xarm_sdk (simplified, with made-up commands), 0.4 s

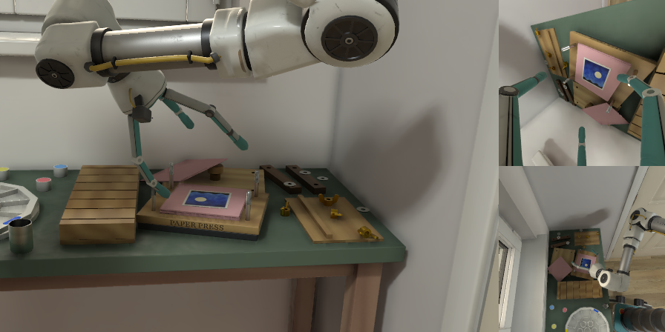R 441 -277 115, 47 -51 -73, 40 85 -34, 158, tips 0 -86 199, 71 46 200, -75 43 199. Base. Camera -451 -381 380, 95 2 -30, 4 -100 5
arm.set_servo_cartesian([440.7, -277.1, 115.3, -155.2, 37.0, 170.2])
arm.set_gripper_position(770)
arm.move_thumb(0.0, -85.9, 199.5)
arm.move_index(70.9, 46.0, 200.1)
arm.move_middle(-74.8, 43.1, 199.4)
base.move(0.0, 0.0, 0.0)

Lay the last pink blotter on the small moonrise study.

arm.set_servo_cartesian([461.1, -264.4, 110.1, -163.9, 32.5, 154.0])
arm.set_gripper_position(785)
arm.move_thumb(0.0, -86.1, 199.4)
arm.move_index(64.8, 61.7, 197.2)
arm.move_middle(-75.0, 43.2, 199.4)
base.move(-0.1, -0.1, 0.0)
